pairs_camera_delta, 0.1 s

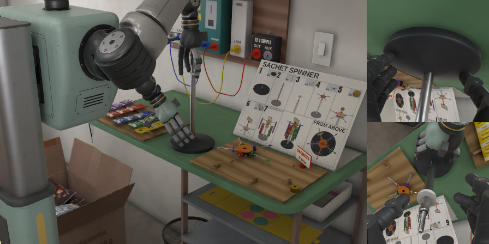R 33 -169 1544, 7 96 29, -31 -26 92, 63, tips 0 -36 143, 23 63 149, 0 44 136, -23 59 149. L 9 46 1626, 61 76 22, -1 -27 96, 95, tips 0 57 145, 23 -56 147, 0 -55 147, -23 -55 147. Base. Camera 682, 0 -93 -37

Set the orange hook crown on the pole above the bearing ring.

R: position x=+1 y=-22 z=-10 rotation rx=-0.1 ry=-0.2 rz=-0.1 grip=+13 thumb thumb_x=+0 thumb_y=-4 thumb_z=+2 index index_x=+0 index_y=-6 index_z=+0 middle middle_x=+0 middle_y=+9 middle_z=+1 ring ring_x=+0 ring_y=-6 ring_z=-1 | L: position x=-3 y=+7 z=+3 rotation rx=-1.5 ry=-0.5 rz=+0.7 grip=+1 thumb thumb_x=+0 thumb_y=+0 thumb_z=+0 index index_x=+0 index_y=+0 index_z=+0 middle middle_x=+0 middle_y=+0 middle_z=+0 ring ring_x=+0 ring_y=+0 ring_z=+0 | base forward=+0 left=+0 turn_left=+0.0
